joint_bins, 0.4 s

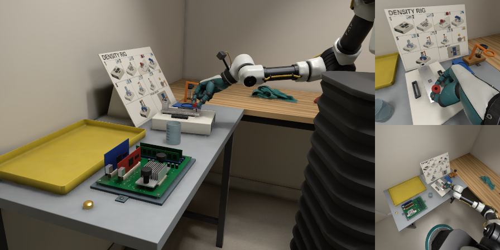R joints -13 45 100 20 -38 84, 460 -455 96, 46 40 -79, 63 -78 -3, 9, tips 16 30 124, 16 64 125, 7 45 63, -10 43 56, -22 42 51. Torso joints 418. Base. Camera 426 657 396, 6 -94 -33, -100 -7 4

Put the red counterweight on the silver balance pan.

128 124 128 121 128 128 0 128 128 128 128 128 128 128 128 128 128 128 128 128 128 128 128 128 128 128
